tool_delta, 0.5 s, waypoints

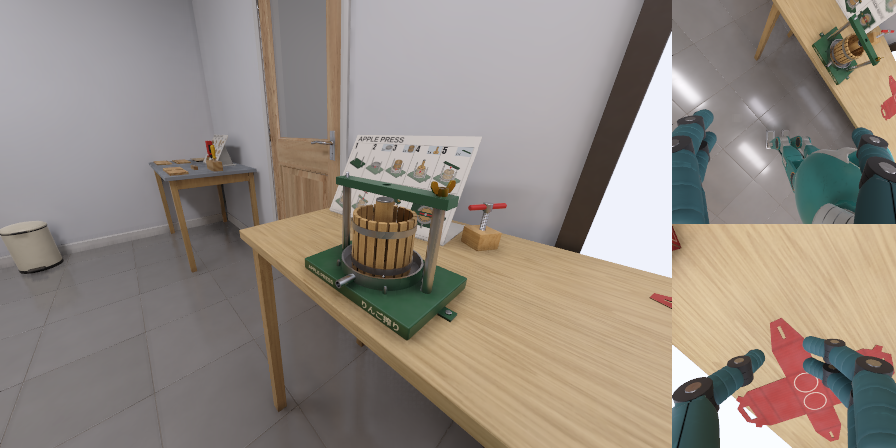R 741 124 4, 1 100 0, -99 1 -11, 36, tips 0 -27 146, 12 26 146, -12 26 147. L -402 -206 80, 33 88 35, 94 -33 -4, 126, tips 0 75 145, 12 -74 147, -12 -74 147. Base. Head 4 21. Camera 278, 0 36 93, 100 0 0

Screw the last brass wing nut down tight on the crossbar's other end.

R501499501500500500501t500500500i500500500m500500501 L499502499500500500500 B481468500
